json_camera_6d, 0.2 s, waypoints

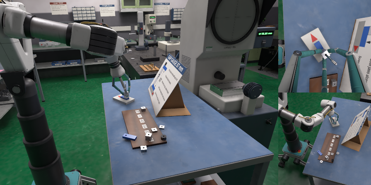R -82 6 1141, 27 78 57, 95 -10 -31, 24, tips 0 -18 199, 15 8 199, -18 10 199. Base. Camera 498, -3 -92 -38
{"arm": {"position": [-0.082, 0.006, 1.141], "rotation": [0.183, -0.624, 0.760, 0.946, -0.099, -0.309], "gripper": 0.024, "thumb": [0.000, -0.018, 0.199], "index": [0.015, 0.008, 0.199], "middle": [-0.018, 0.010, 0.199]}, "base": [0.000, 0.000, 0.000]}

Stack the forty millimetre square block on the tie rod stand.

{"arm": {"position": [-0.082, 0.007, 1.141], "rotation": [0.183, -0.624, 0.760, 0.946, -0.099, -0.309], "gripper": 0.028, "thumb": [0.000, -0.021, 0.199], "index": [0.017, 0.010, 0.199], "middle": [-0.020, 0.011, 0.199]}, "base": [0.000, 0.000, 0.000]}
